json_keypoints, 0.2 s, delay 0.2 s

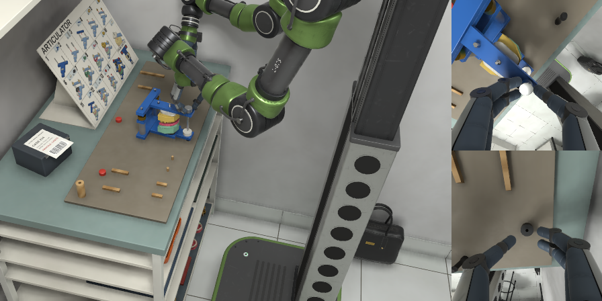R 482 -396 927, 0 0 -100, 1 -100 0, 34, tips 0 -26 146, 12 25 147, -12 25 146. L 395 -81 995, 0 0 -100, -84 -54 0, 18, tips 0 19 145, 12 -16 146, -12 -16 146. Base. Camera 102 1089 1947, 10 -72 -68, -97 -21 8
{"right": {"points": [482.0, -396.2, 1046.6, 481.8, -368.9, 926.7, 482.5, -422.9, 926.6], "thumb": [0.0, -26.3, 145.9], "index": [11.5, 24.9, 146.9], "middle": [-11.5, 24.6, 146.2]}, "left": {"points": [394.8, -81.0, 1115.4, 378.6, -91.5, 995.4, 410.9, -70.7, 995.4], "thumb": [0.0, 19.4, 144.7], "index": [11.5, -16.2, 146.2], "middle": [-11.5, -16.2, 146.2]}, "base": [0.0, 0.0, 0.000]}

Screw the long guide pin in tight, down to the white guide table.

{"right": {"points": [481.6, -395.7, 1047.0, 481.5, -368.6, 927.0, 482.2, -422.4, 926.9], "thumb": [0.0, -26.2, 146.0], "index": [11.5, 24.7, 146.8], "middle": [-11.5, 24.5, 146.2]}, "left": {"points": [396.1, -81.1, 1115.8, 394.5, -100.7, 995.8, 397.3, -61.5, 995.8], "thumb": [0.0, 19.0, 144.6], "index": [11.5, -16.7, 146.0], "middle": [-11.5, -18.0, 146.1]}}
